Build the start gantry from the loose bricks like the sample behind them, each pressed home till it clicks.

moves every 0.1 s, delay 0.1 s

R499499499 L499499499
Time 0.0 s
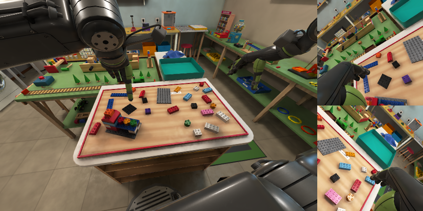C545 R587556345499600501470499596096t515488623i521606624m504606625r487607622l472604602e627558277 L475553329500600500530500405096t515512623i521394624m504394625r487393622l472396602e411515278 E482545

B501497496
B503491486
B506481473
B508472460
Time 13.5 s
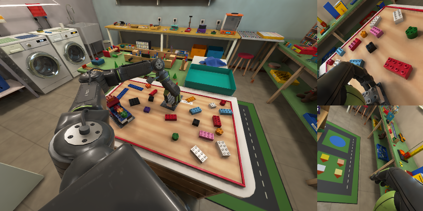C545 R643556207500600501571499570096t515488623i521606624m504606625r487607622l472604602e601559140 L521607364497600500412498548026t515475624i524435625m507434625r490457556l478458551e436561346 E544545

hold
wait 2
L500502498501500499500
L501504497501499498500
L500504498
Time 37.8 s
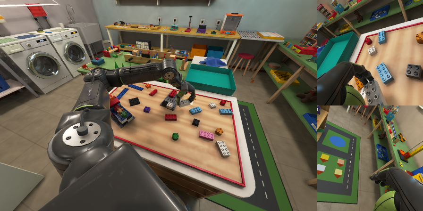C545 R643556208500600501571499570096t515488623i521606624m504606625r487607622l472604602e601559140 L538598361499600499410499457057t516491624i524419625m506419625r490458556l478458551e441559347 E544545

L495507552501469500500
L495510543501474501500
L497515530501481501500
L499518517501488500500
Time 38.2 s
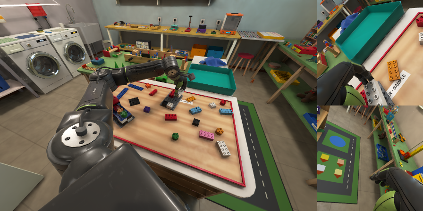C545 R643556207500600501571499570096t515488623i521606624m504606625r487607622l472604602e601558140 L535600384500600499439499420057t516491624i524419625m506419625r490458556l478458551e446560349 E544545

L499516507
L500510501500499500500
L500504500
hold
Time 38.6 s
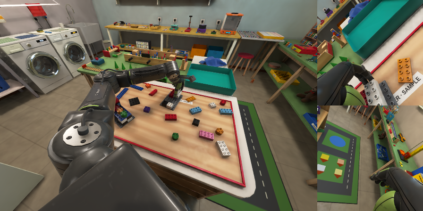C545 R643556207500600501571499570096t515488623i521606624m504606625r487607622l472604602e601558140 L535607389500600500449500414057t516491624i524419625m506419625r490458556l478458551e448563349 E544545

hold
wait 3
L500499499
hold
Lt502464493r500499499
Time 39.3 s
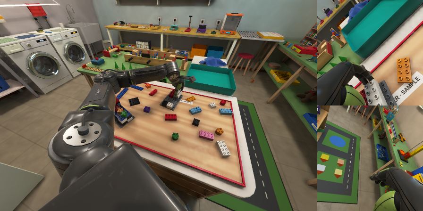C545 R643556207500600501571499570096t515488623i521606624m504606625r487607622l472604602e601558140 L535607389500600500448499414057t516491624i524419625m506419625r490458556l478458551e448563349 E544545

hold
hold
L498502501
L497505502
L497505501
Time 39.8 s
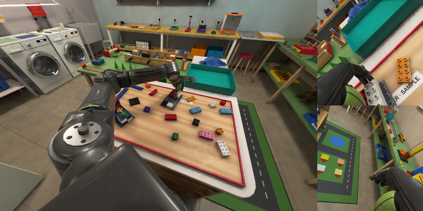C545 R643556208500600501571499570096t515488623i521606624m504606625r487607622l472604602e601558140 L535608389500600500448499414057t515491624i524419625m506419625r490457556l478458551e448563349 E544545

L498503500
L499504500501500500500
L500506500
hold
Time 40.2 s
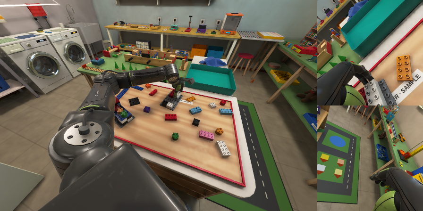C545 R643556208500600501571499570096t515488623i521606624m504606625r487607622l472604602e601558140 L535610389500600501448500414057t515491624i524419625m506419625r490457556l478458551e448564349 E544545

L499505500
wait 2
L498512499499500501500t503455488i498523496m499521494
L497519499498500502500t503453487i498524496m499522494
L496522498
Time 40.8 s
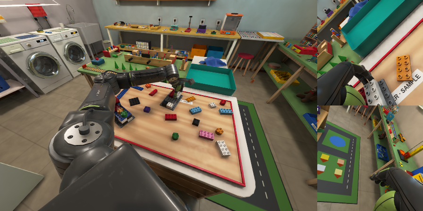C545 R643556208500600501571499570096t515488623i521606624m504606625r487607622l472604602e601558141 L535610389500600501448501414057t515491624i524419625m506419625r490457556l478458551e448564349 E544545

L495524498498500503500t504453487
L495525498
hold
hold
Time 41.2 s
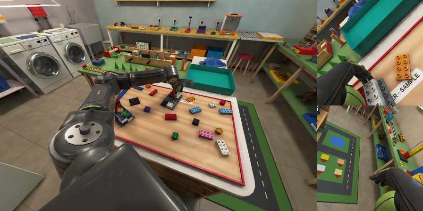C545 R643556208501600501571499570096t515488623i521606624m504606625r487607622l472604602e601559142 L535611390500600501449501414057t515490624i524418625m506418625r490457556l478458551e448565350 E544545

L497511500498500502500t502475497i499513499m500512498
L499500501499500501500t500499500i500500501m500501500e498496500
L500499501500500500500t500502500i500498500m500498500e498496500
L500498500t500503500i500496500m500496500e499497500
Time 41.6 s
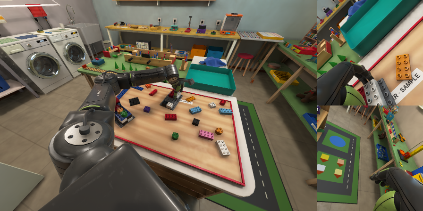C545 R643556208500600501571499570096t515488623i521606624m504606625r487607622l472604602e601558141 L534611390499600500449499414059t515492624i524418626m506418625r490457556l478458551e448564349 E544545

L499492499t500509499i500490499m500490500r500501502l500501501
L502484498500501500500m500490500r500503503l500500503
L513476494500506500500t500504500i500496500m500496500r500502506l500501503
L526473488500513500500t500499500r500501504l501502506
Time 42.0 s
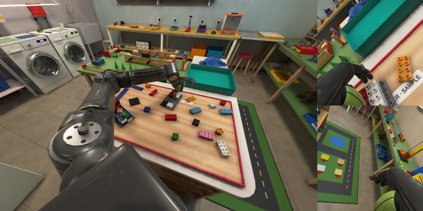C545 R643556207500600501571499570096t515488623i521606624m504606625r487607622l472604602e601559140 L535608389499600500448500414076t515500624i524409625m506409625r490459557l478459552e448563349 E544545

L540478483500519500500t500497500
L550487478500522500500t500498500r500500502l500500503
L554494476500523500500r500500502l500500502
L554497476500524499500t500499501r500500502e543499502
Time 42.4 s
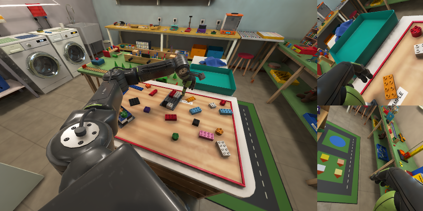C545 R643556207500600501571499570096t515488623i521606624m504606625r487607622l472604602e601559140 L551599382499600500428499430074t515498624i524409625m506409625r490460562l479461558e459562351 E544545

L551499477500523499500r500500502
L547501479500521499500r500500502
L541503481500518499500r500500502
L533506484500515500500
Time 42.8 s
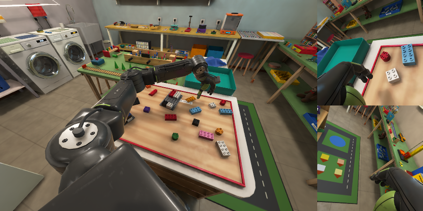C545 R643556208500600501571499570096t515488623i521606624m504606625r487607622l472604602e601559140 L573599372499600500409499459073t515497625i524409625m506409625r490460565l478461559e477562351 E544545

L524510489500512500500
L515513493500508499500
L506511497500504499500
L501507499
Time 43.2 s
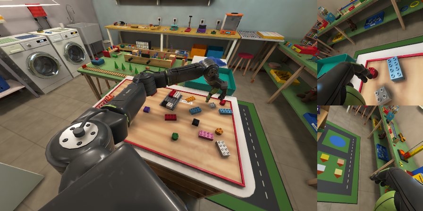C545 R643556208500600501571499570096t515488623i521606624m504606625r487607622l472604602e600559140 L585603367499600500403499476073t515497625i524409625m506409625r490460566l479461559e488564348 E544545

L499503500
hold
hold
L499500500t500497500i500505500m500505500
L499501500
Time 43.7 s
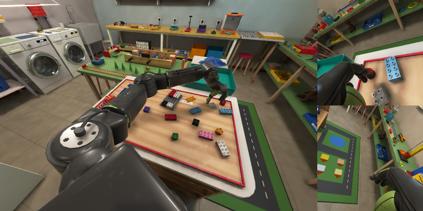C545 R643556207500600501571499570096t515488623i521606624m504606625r487607622l472604602e601559140 L586605366499600500403499477073t515497625i524409625m506409625r490460566l479461559e489565348 E544545

Lt500497500i500505500m500505500
L499500500t500497500i500505500m500505500
L499500500t500497500i500505500m500505500
L499501500t500497500i500505500m500505500
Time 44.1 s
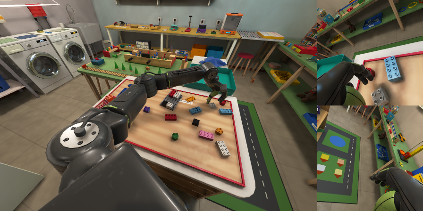C545 R643556207500600501571499570096t515488623i521606624m504606625r487607622l472604602e601559140 L586606366499600500403499477064t515494625i524415625m506415625r490460566l479461559e489566348 E544545

Lt500497500i500505500m500505500
L499500500t500497500i500505500m500505500
L499500500501500499500t500497500i500505500m500505500
L499502500t500496500i500505500m500505500
